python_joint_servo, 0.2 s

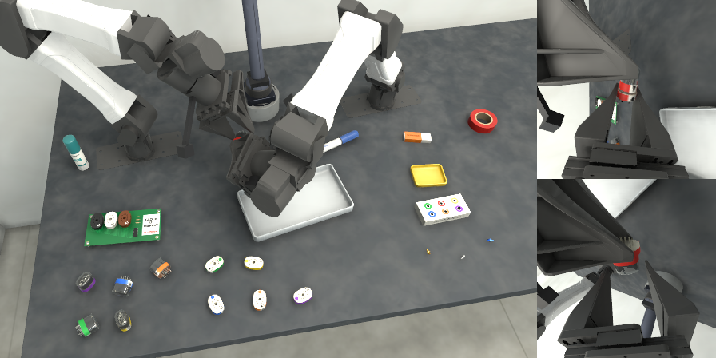R joints 59 -41 140 44 73 -92, 183 -82 130, 5 65 -76, -38 -69 -62, 50. L joints 48 37 75 65 33 17, 212 -93 121, -61 -58 -55, 22 54 -81, 23. Camera 788 -183 820, -56 15 -81, 26 97 -1
right.servo_j([1.027, -0.724, 2.437, 0.772, 1.275, -1.606])
right.gripper.move(0.050)
left.servo_j([0.840, 0.647, 1.306, 1.143, 0.581, 0.300])
left.gripper.move(0.023)

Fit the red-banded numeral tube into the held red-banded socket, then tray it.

right.servo_j([1.058, -0.739, 2.439, 0.763, 1.348, -1.580])
left.servo_j([0.818, 0.669, 1.301, 1.147, 0.570, 0.398])
left.gripper.move(0.013)
